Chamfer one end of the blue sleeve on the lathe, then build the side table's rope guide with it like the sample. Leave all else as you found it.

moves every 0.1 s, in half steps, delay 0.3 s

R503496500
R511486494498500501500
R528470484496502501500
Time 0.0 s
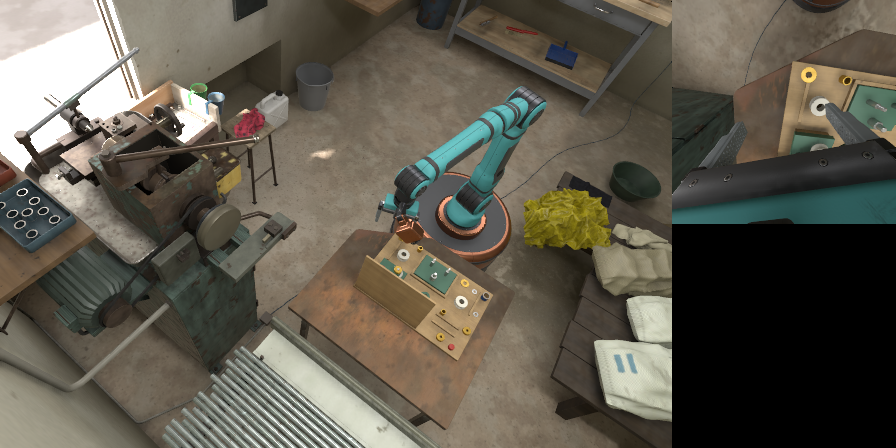C555 R588787451500600500597500475110

R548446468494504502500
R566424454492506503500
R579416442490508503500
R590420436490508503500
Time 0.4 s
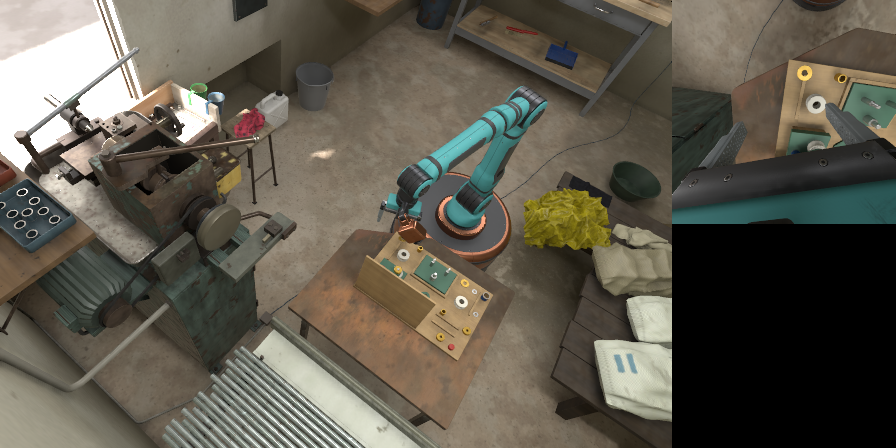C555 R591785449500600499597500474110

R597432430490508503500
R602444426488508504500
R607458423487508503500
R610466423487506503500
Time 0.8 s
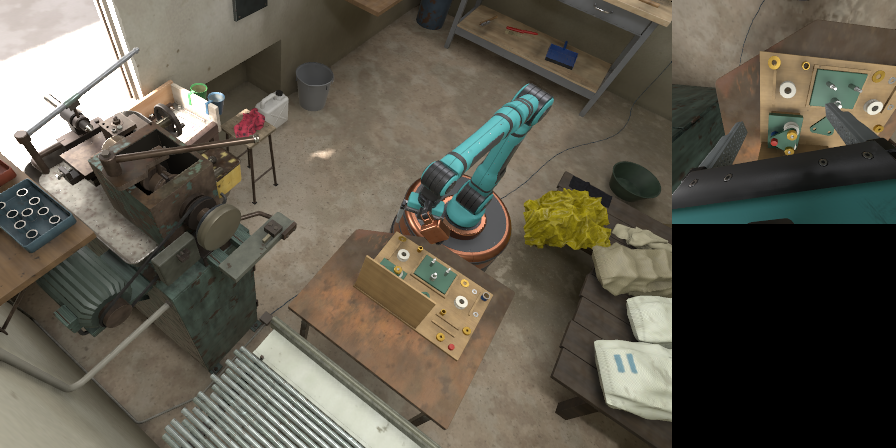C555 R605771439497600493595501470110

R599476429488506501500
R582482442491504502500
R553488461
R529494482497502500500
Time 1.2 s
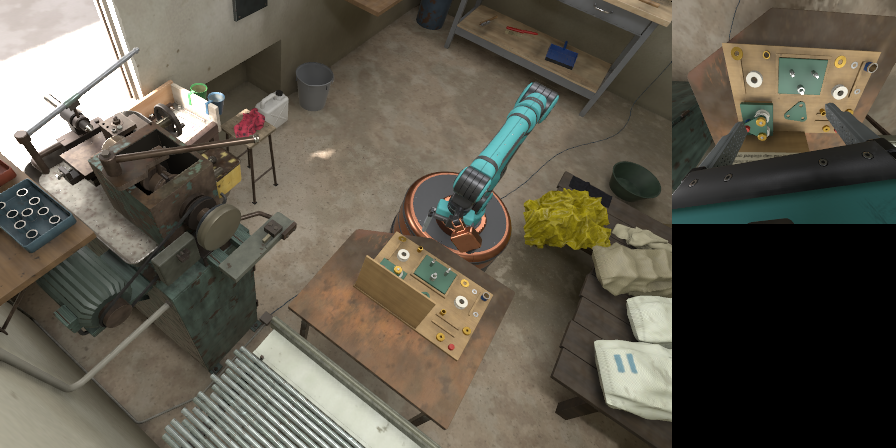C555 R623764425495599487594501465110

hold
R503498500
hold
hold
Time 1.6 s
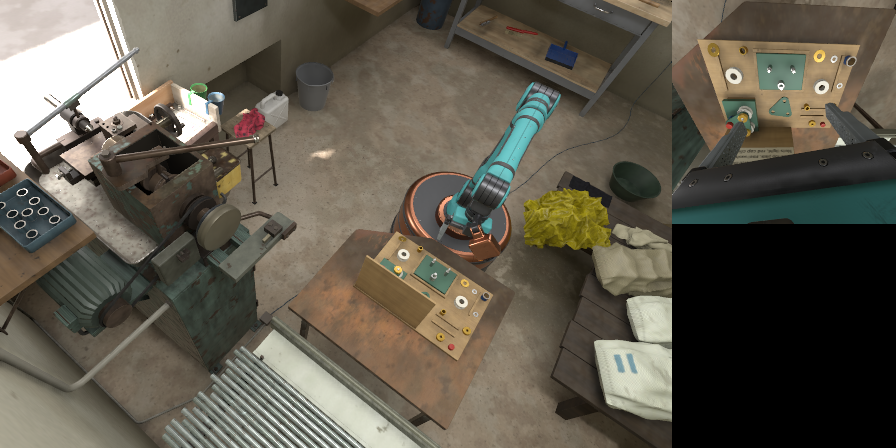C555 R632762418494599484593500463110

hold
hold
R502496503
hold
hold
R502496503
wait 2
